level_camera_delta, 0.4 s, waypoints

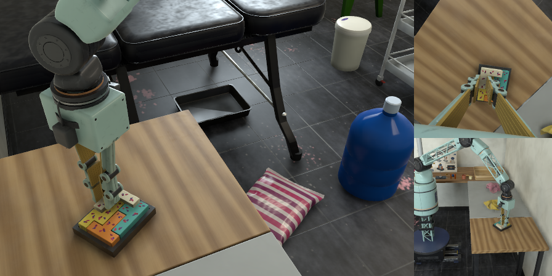R -206 633 579, -1 100 1, 84 1 -55, 20. Camera 1487, 0 65 76, 100 1 0

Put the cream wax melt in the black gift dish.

R500502500500500500494
